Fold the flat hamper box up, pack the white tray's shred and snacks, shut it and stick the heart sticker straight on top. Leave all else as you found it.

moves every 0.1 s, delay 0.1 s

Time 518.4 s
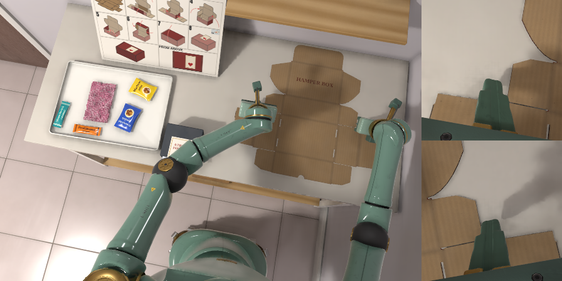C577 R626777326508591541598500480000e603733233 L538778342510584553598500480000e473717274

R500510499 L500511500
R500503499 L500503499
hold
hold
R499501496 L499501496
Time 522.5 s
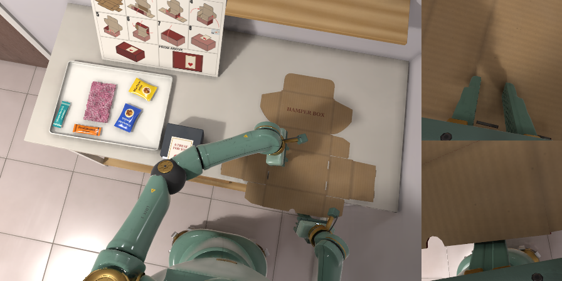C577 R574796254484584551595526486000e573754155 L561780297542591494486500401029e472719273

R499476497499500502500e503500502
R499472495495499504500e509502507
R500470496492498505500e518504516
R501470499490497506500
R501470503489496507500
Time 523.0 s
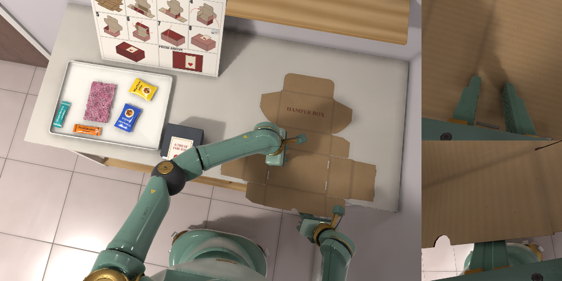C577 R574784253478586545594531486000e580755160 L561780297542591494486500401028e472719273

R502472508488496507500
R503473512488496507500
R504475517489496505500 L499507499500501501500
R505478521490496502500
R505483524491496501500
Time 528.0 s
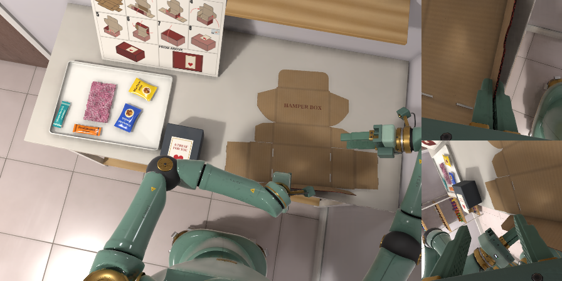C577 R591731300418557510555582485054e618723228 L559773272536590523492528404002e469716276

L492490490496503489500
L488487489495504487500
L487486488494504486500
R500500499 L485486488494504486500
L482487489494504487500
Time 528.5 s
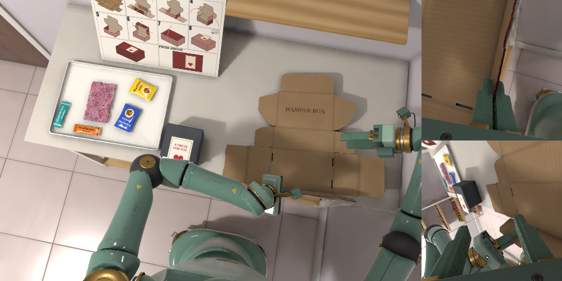C577 R591731300418557510555582485054e618723228 L555767266554583514491522403002e452720277

L476488493494505487500
R500499499 L470489497494506487500
L465489500493506487500
L464489503493507487500
L464490504493507487500
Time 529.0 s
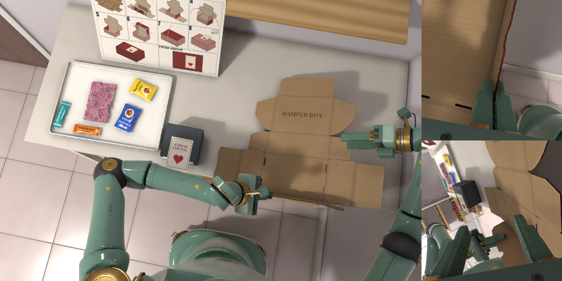C577 R591731300418557510555582485054e619723228 L540761264573569499485514402002e425719274

L467491506494507488500
L479494506496504492500
R500500499
hold
hold
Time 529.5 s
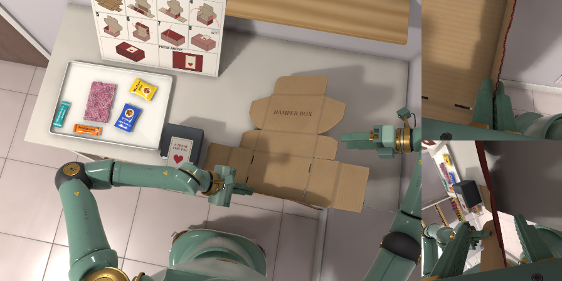C577 R591732300418557510555582485054e619723227 L529758266581557488479509403002e413714272

hold
hold
R499499500
hold
R499499499
hold
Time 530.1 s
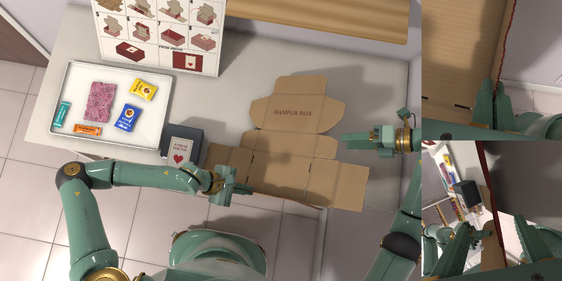C577 R591731300418557510555582485054e619723227 L529758266581558488479509403002e413714272

hold
hold
R486510503497497501491
R474521505494495502483
R471523506493494502500
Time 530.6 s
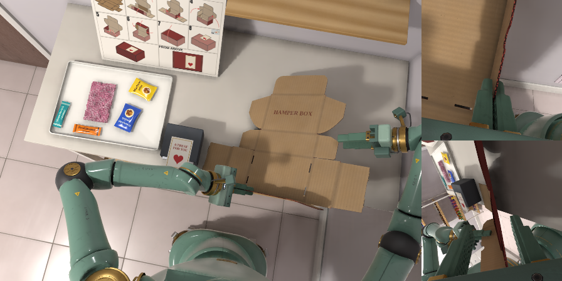C577 R586736301417556504554582483037e616724230 L529758266581558488479509403002e413714272

R476518506495494502492
R480514505496494502500
R481513504496494502492
R482512504496494501500
R483512504496494501489
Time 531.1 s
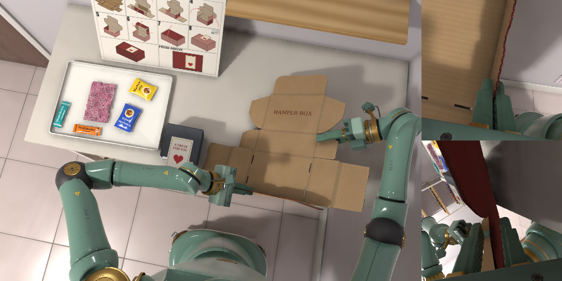C577 R575744303416553490554583482021e608724238 L529758266581558488479509403002e413714272

R489507503
R496502501500499500489 L500499499500500499500
hold
L501498499500501499515
L501499499500501499514
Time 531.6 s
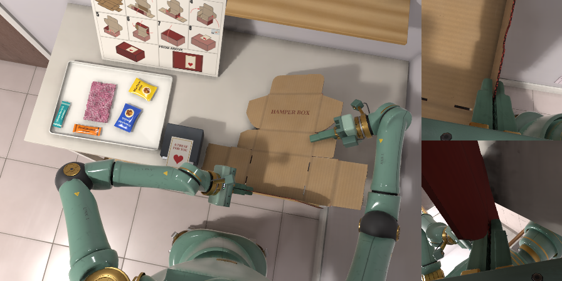C577 R572746304416552486554583483002e606723240 L529758266581558488480508402017e413714272

L500500499
hold
L498498500500500500508
L490493501e491490500
R501500500501499500500 L481486502e482483497
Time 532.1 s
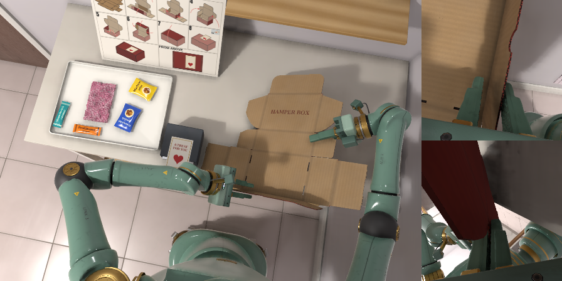C577 R572746304415552486553583483002e606723240 L528757266581557488479508403024e411712271

R503502499510493501500e494502503 L473480500499499500500e474479492
R504505498519487503500 L473478495497497500494e472481489
R505508497524484503500e499502499 L491487480491493502500
R507508496526484503500e503502496 L513497466484488503492
R508509495527486504500e504506492 L526504459481486504500
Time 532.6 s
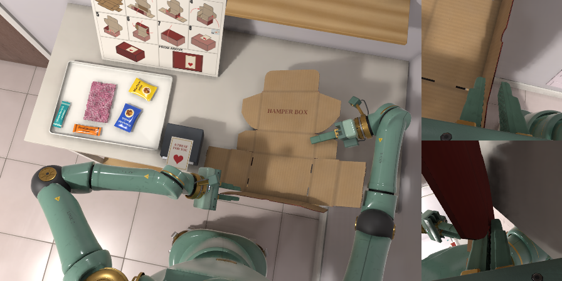C577 R574749303416552485549585520002e604723241 L521750260581558489490496401012e404710268

R507510494527487505500e503510491 L526507461482485504497
R506509494527487505500e502512490 L518509470485487503500
R506510493527487505500e502512488 L510511480488489503500
R507511492527488504500 L502513491492492504500
R508513491527490504500 L497514497494494505500
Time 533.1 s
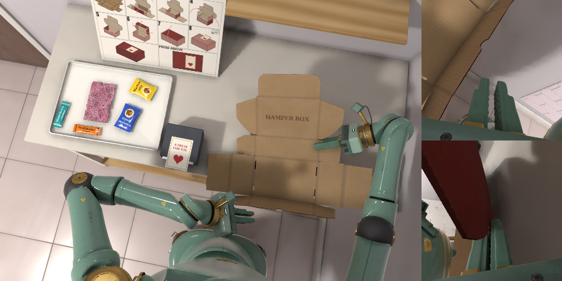C577 R578754300413549491531567567002e605729235 L529755247579561492512472405009e414726265

R507515490528491504500 L494516501495495505500
R507516490528492504500e498517483 L493516502495496505503
R506515490526493504500 L493516502495496505503
R506514491522494504500 L493516501495495505488
R504512492519495503500 L493516502495495505500
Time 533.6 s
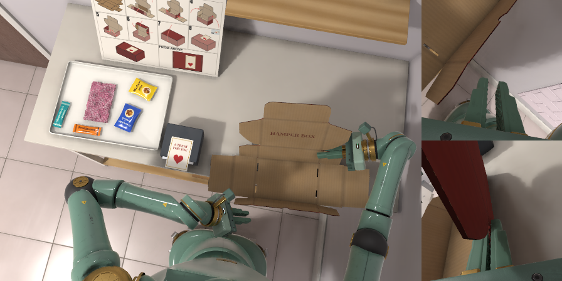C577 R581762295409541501515531594002e603737228 L526764247574567493523465409000e413728263

R503511494516497502500 L492516502495495504500
R503510494515497502500 L493516502495496504500
R503509494513497502500e500505493 L493515501496496504500
R502506496508498501500e502503494 L496509501497497503500
Re502501497
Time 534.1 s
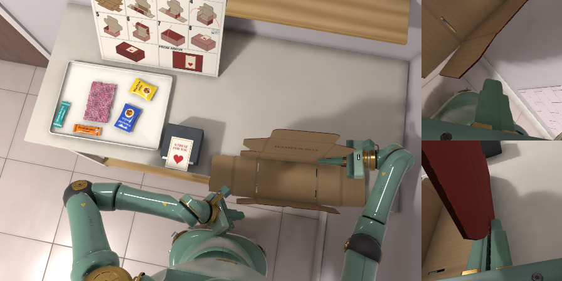C577 R583766293406534507510508599002e602741224 L522771248569572493532460414000e412729261

L500500500
hold
R501501500500500498500
R502502500
R504503499 L501501502
L505509512
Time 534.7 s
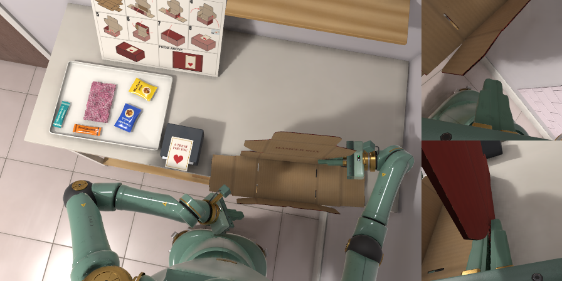C577 R583766293406534507510508599002e603741224 L522771248569572493532460414000e412729261

L509516524
L504511534498498500500
L497502539494494501500
L500496541489488501500
L512495539484484501500
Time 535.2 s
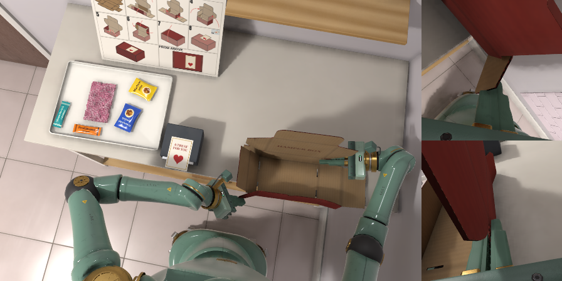C577 R585766293406534508511507599002e603741224 L523776263569572492538455419000e414725266

L527492527479484502500
L541490514476487503500
L545496499476492504500
L538501490480496504500
L532505483486501503500
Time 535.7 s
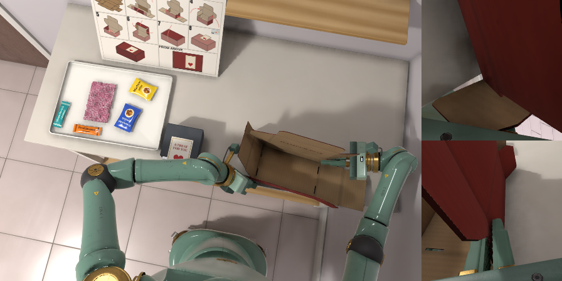C577 R587767293407536509512505599011e604740224 L538772270568571481557433454000e429724273

L526507483491504502500
R500500501500500500500 L496500504502500500514
R500500500 L490499510504500500505
hold
hold
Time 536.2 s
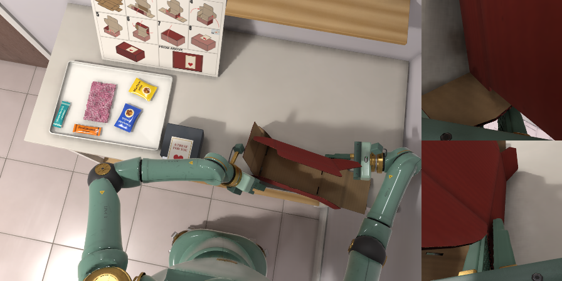C577 R588766293407536512514503599006e604740223 L539772270569570482558432455002e430724273

hold
hold
L496500487
L492500477
R495502498498498499500 L488500471
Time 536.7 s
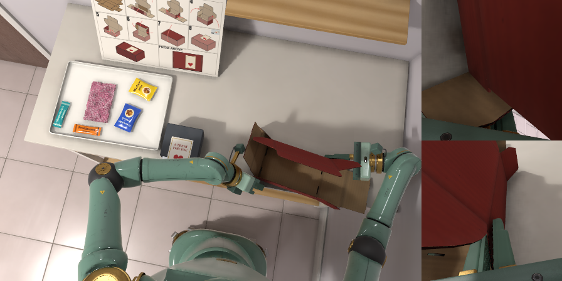C577 R588766293407535511513504599005e604740224 L538772267568571481558432455000e428725272

R494503498498498499500 L487499473501502500500
R493504498497497499500 L486498475506505499500
R493504498 L484498476512509499500
R492505498497497498500 L481498478518513498500
R493506499 L480498480522516497500
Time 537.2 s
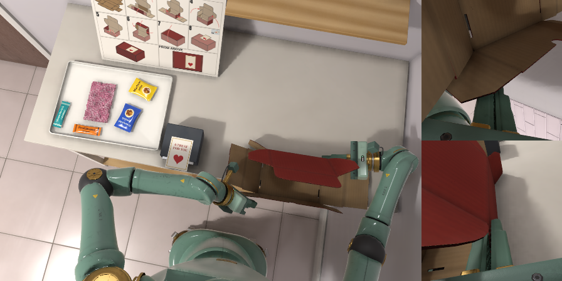C577 R585766293406534508511507599002e604740225 L531772254567572483552438442000e420726268

R495506499 L480498481524517497500
L481498483522516498500
L488498489514510498500
hold
hold
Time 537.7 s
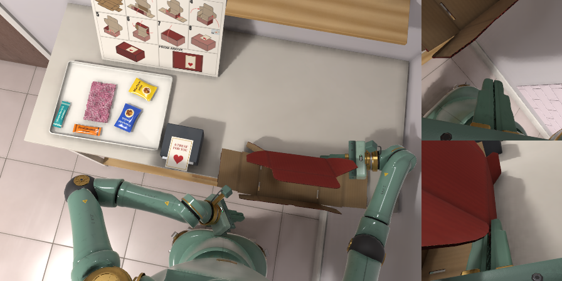C577 R584766293406534507510508599002e603740225 L522771246568573492532460414000e413726264

L500500501
hold
Le499508493
Le498518484
Le498523478
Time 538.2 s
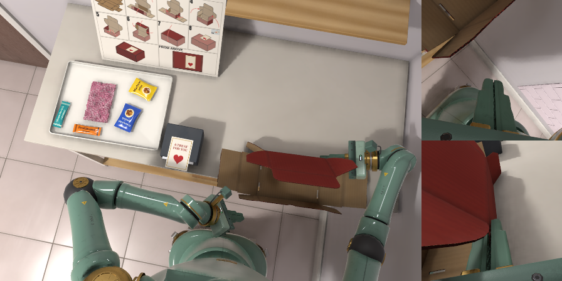C577 R584766293406534507510508599002e603740225 L522771247568573491532460414000e413730261

Le499523476
Le501522475
R497505498 L504487502498496501500e508515487
R497503498 L510466503494491503500
R497503499 L516451506492487504500
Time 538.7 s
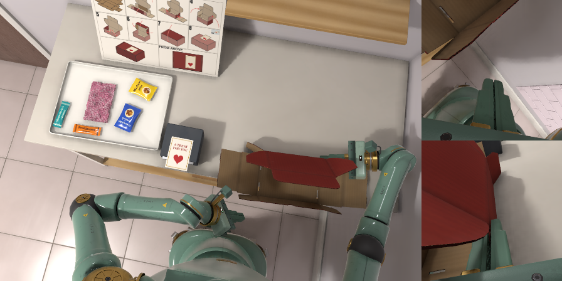C577 R584766293406535506510508599002e603740225 L524764247567574492538457418000e416738255

R498503499499499498500 L520448508492485504500
L524452511493485504500
L528455515495485504500e551480532
L531457519495484504500e553475529
L532458520495484504500
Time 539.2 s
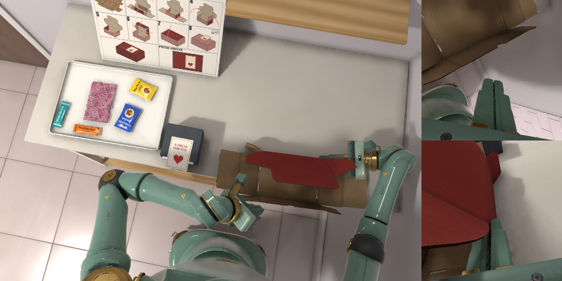C577 R584766293406535506509508599002e603740225 L537740254562578502561453437000e440728272

L529466523496485503500
L524476527498486502500
L518487531500488502500
L514495535502489501500
L510501536503489500500e507500500
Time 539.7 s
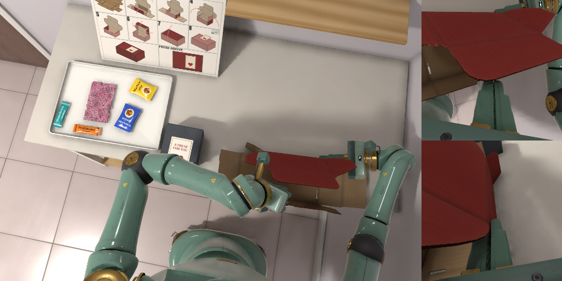C577 R584766293406535506509508599002e603740225 L549729269556581514577455455000e454714279

L507504536504490499500e504505498
L505506535505491500500e502504498
L504506535505491500500e502503498
L503505532505492500500
L504506530504494500500
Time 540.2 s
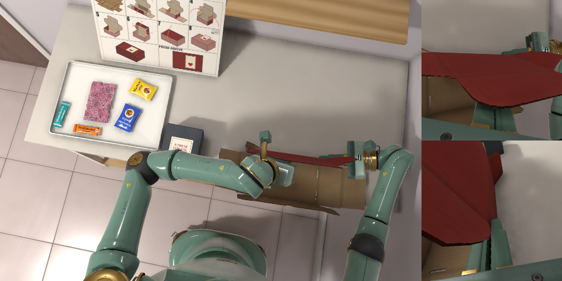C577 R583766292406533505509510599002e603740225 L552732287553580529583458465000e456716278

L504505529504495500500
L503507528503496500500
L503507528503496499500
R500504499 L503506528503496499500
L503504521503497500500
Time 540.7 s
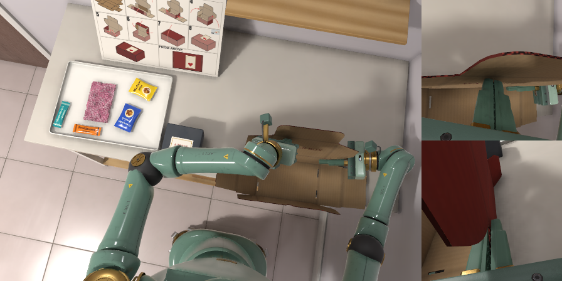C577 R584766293406533507510508599002e603740224 L554735302550578537586459469000e458717278

L501501509
L497498493500503500500
L492496478499508500500
L488495469499511501500
L487495466499512501500
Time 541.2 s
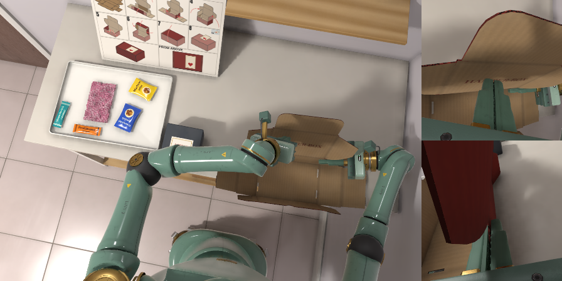C577 R584767293406534506510508599002e603740224 L552734297553578533583460462000e455717278

L487495465498512502500
L487495466498513502500
L490496474498510501500
hold
hold
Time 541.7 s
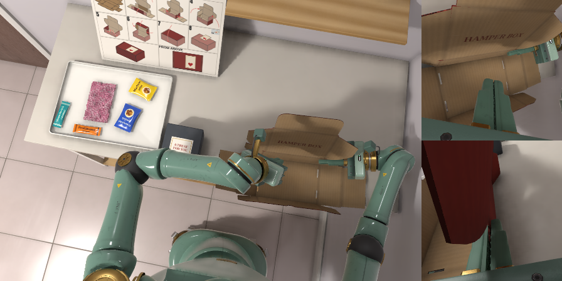C577 R584766293406534506510508599002e603740224 L546732284556580522576460449000e449717279

hold
L498501499498498500519
L486507501488489497500
L473515504477479493522
L465519506472474491500
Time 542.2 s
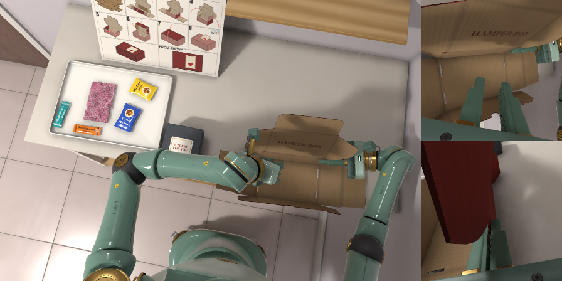C577 R584767293406534506510508599002e603740224 L541735284557580517581450469039e443719277

L465520506471473491518
L467519506470473491500
L469520506470473491515e464518478
L473521508470474492500e470517477
L479522511470474492510e477516479
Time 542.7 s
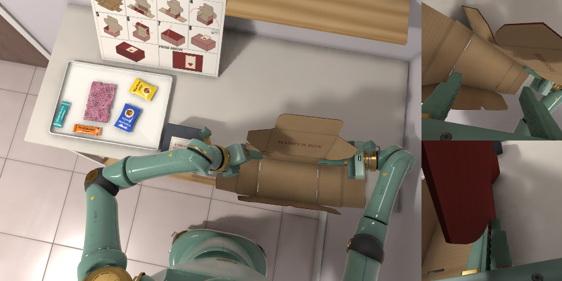C577 R584767293406534506510508599002e603740224 L524746288564576504569440539072e423729267

L488524514469475492500
L496526516469475492508
L501526517470476492500
L504528515473479493503
L509530511480484495500
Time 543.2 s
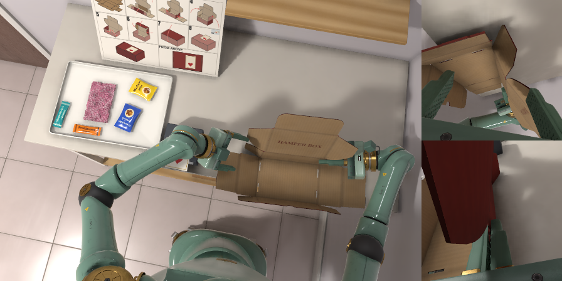C577 R584767293406534506510508599002e603740224 L522759295574567495534469589093e421736260

L515531507488490497500
L517530502
L516528500500499499500
L512524499
L507519499
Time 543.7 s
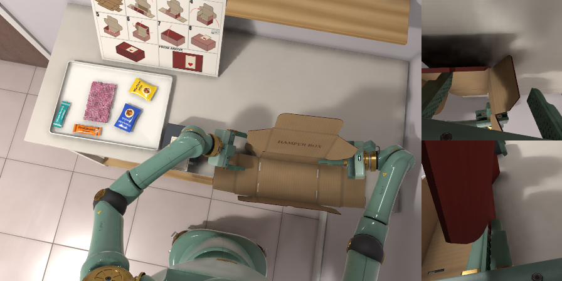C577 R584767293406534506510508599002e603740224 L530774297577563494524479595093e429742256

L503510499
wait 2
L501503500
L500504499501500501495
L499505496
L498505492501500500476
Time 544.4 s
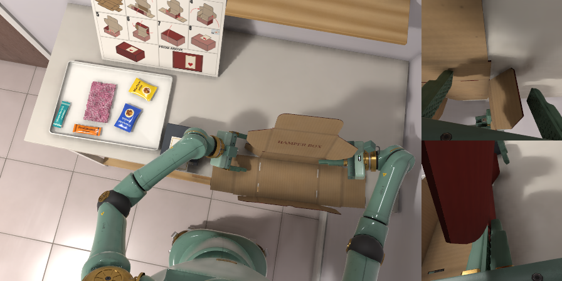C577 R584766293406534506510508599002e603740224 L530777296577564494525479595088e430743256

L498506489
L499505489502499500478
L498506486
L498505489502500501483
L498504486
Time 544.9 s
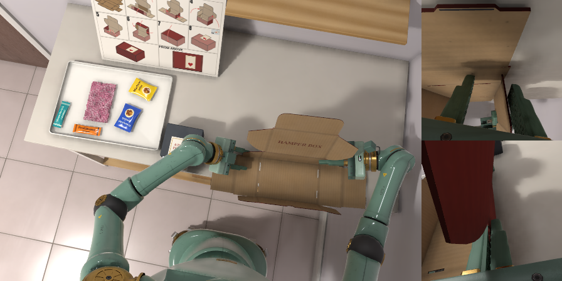C577 R584767292406534506510508599002e603740224 L529778291577564494524479595031e427745252

L500500488501500500500
L502499486
L504498486
L503498490
L500497496e501502497
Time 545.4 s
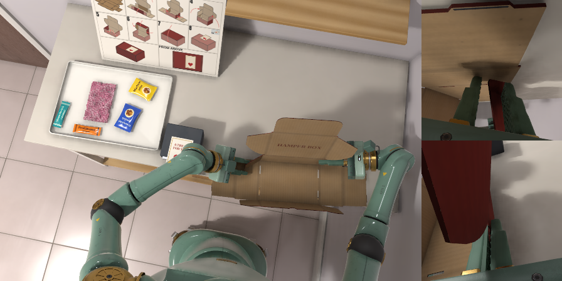C577 R584767292406534505509509599002e603740225 L529778285577564495524478595026e425746250

L491490502
L483482505501501500500
L481481508506504501500
L486485508513507502493
L493490508522512503500
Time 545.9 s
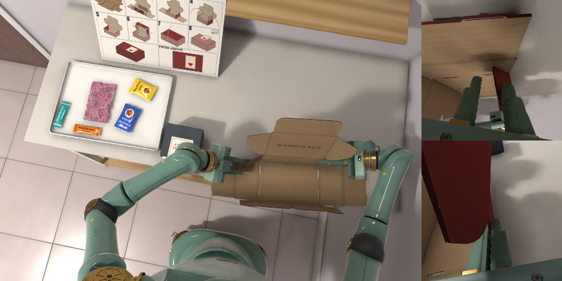C577 R583767292406534505509509599002e603740225 L523772287576565496527473592026e419743251

L497495508528516505493
L500497509532518505500
L500497510533518505496
L500497509533518505500
L500497508533518505494
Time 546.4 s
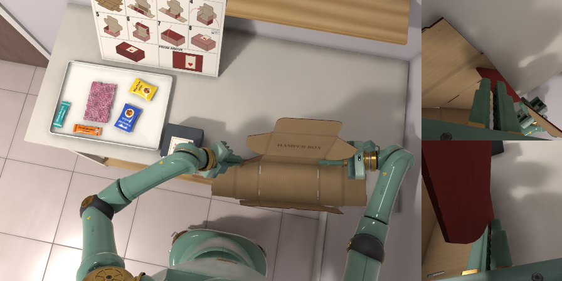C577 R584767292406534505509509599002e603740225 L522769292572569510554436554006e419741253

L501496508533518505500
L500496508531516505500
L500497506519510503500
L500499502507504501500
hold
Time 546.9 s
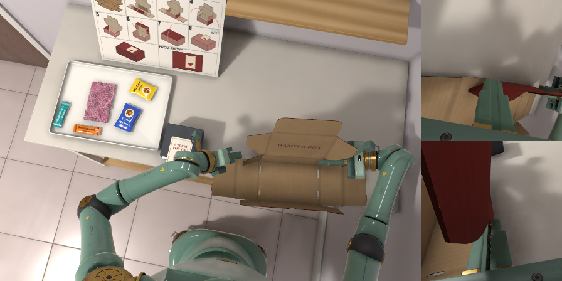C577 R583767292406534505509509599002e603740225 L522768296572566523567426505000e417741252

hold
L509504496506501501500
L518508491511502502500
L520506479507504503500
L518502469500504503500
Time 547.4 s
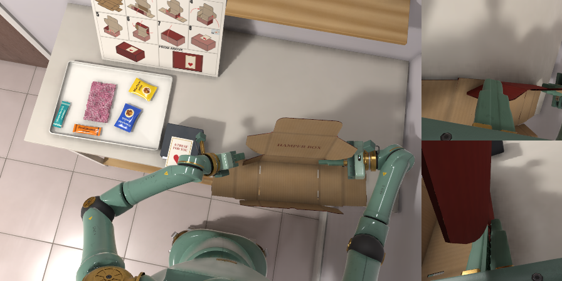C577 R583767292406534505509509599002e603740225 L527770293571565528568427496000e422744250

L523503471497503502500
L530507479498501502500
L535510492
L536510501
L529506509
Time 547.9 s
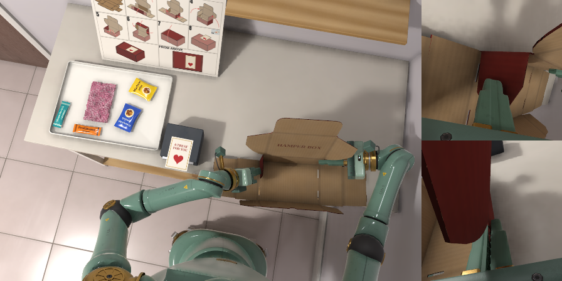C577 R583767292406534505509509599002e603740225 L541773283570568524571429495000e437749249

L519502511
L509500508
L500499501
L484496491
L468493482500502501514
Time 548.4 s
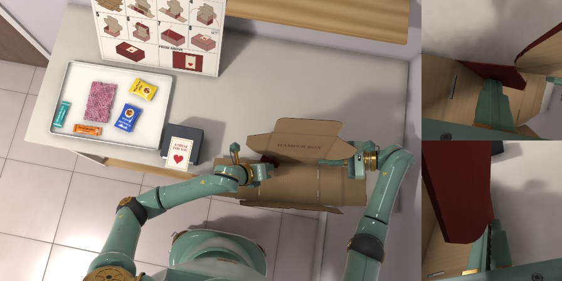C577 R583767292406534505509509599002e603740225 L548774286570568524571429495000e439749250

L459488479500513502507
L458484480501524504520
L466484483507530504500
L475487483514532503536
L484489483520533501500
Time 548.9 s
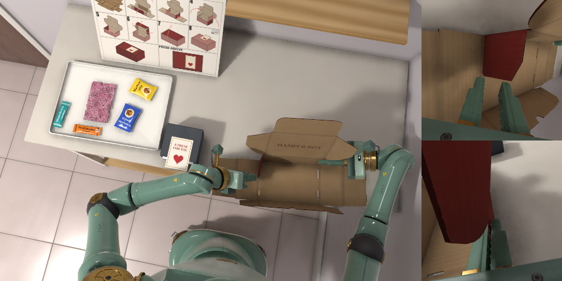C577 R583767292406534505509509599002e603740225 L529768276571570505568434467034e419739256

L489490483524533499521
L491491484526533498500
L491492484526532498518
L492494484524530499500
L494499486522527499507
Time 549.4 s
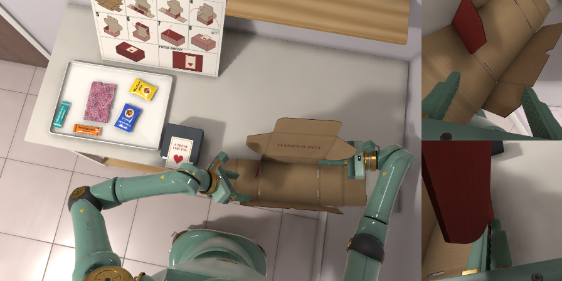C577 R583767292406534505509509599002e603740225 L523763268572569494530461413081e412732258

L501509489515520499500
L508520492508511499500
L512527494504505500500
L512528496
L509524498
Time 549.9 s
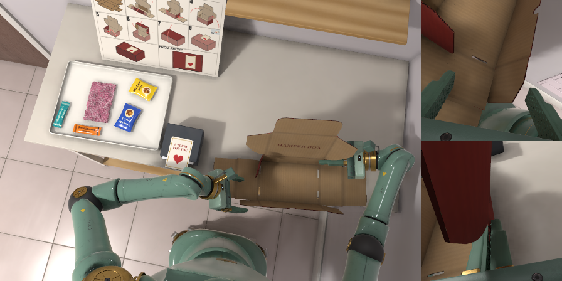C577 R583767292406534505509509599002e603740225 L526771263571570489505479402088e416736257

L506520499500499500503
L503511499
hold
hold
hold
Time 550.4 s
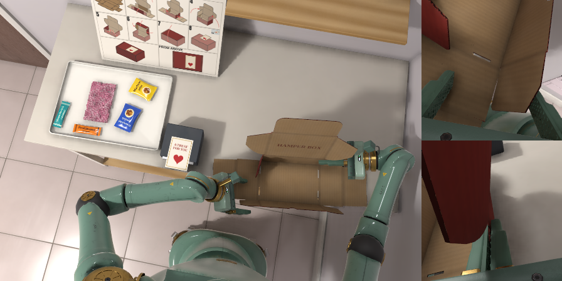C577 R583767292406535505509508599002e603740225 L528777263571570490506480402090e417739255

hold
hold
L500503504498500500497
L500503508498500500475
L499504512
L499504512499500501478
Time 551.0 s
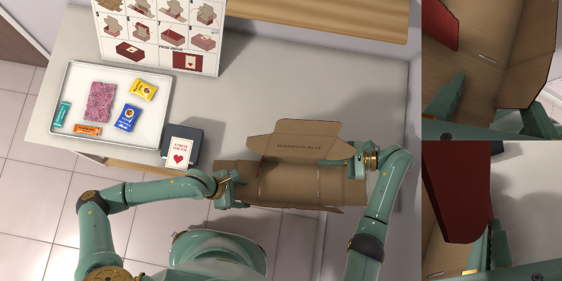C577 R584767292406534505509509599002e603740225 L528778265572569490506479402064e417738256

L499505514
L500503512499500501484
L500502513
L502499512
L505497514
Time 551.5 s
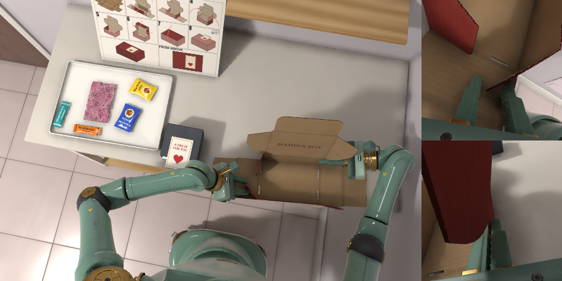C577 R584767292406535506509508599002e603740225 L528778271571570489506479402026e419736258

L507496514
L505496509
L500497503
L490490499
L481482496500499500497e481493496
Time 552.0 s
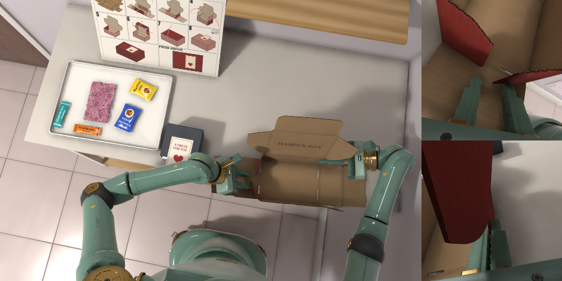C577 R584767293406534506509508599002e603740225 L528776275571570489506479402026e420735260

L480481491497497500500
L483486485494493501488
L489492479490488503500
L493496474487484504489
L495498472486483504500
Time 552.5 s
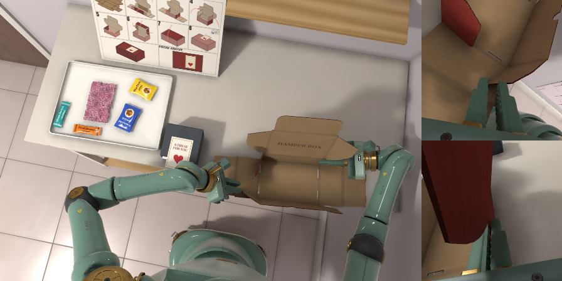C577 R584767292406534506509509599002e603740225 L521770267570571492523467408000e411733256

L495499473486483504500
L497499483491489502500
L499500493496496501500
hold
hold
